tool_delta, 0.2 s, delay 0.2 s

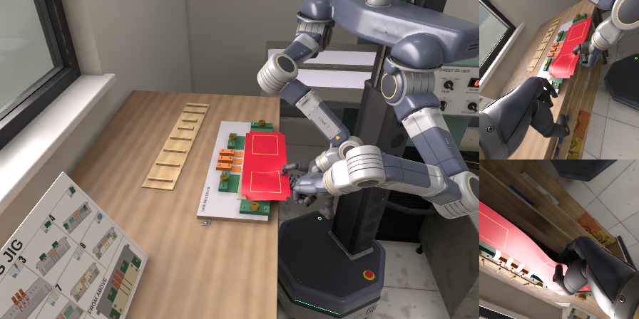R 129 729 892, -99 8 10, 8 100 0, 0, tips 18 39 106, 19 50 107, 6 45 62, -10 43 56, -22 42 51. L 186 641 657, 1 100 0, 64 0 -77, 25, tips 17 -19 107, 16 -75 108, 6 -44 74, -10 -40 66, -21 -39 59. Base. Camera 1578, 0 60 80, 100 -1 0

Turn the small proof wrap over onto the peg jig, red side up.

R500505500505499501501t501496513i498506513m500498504r500499502l500500503 L500500500500500500501t500500500i500499500m500500500r500500500l501500499 B500500500
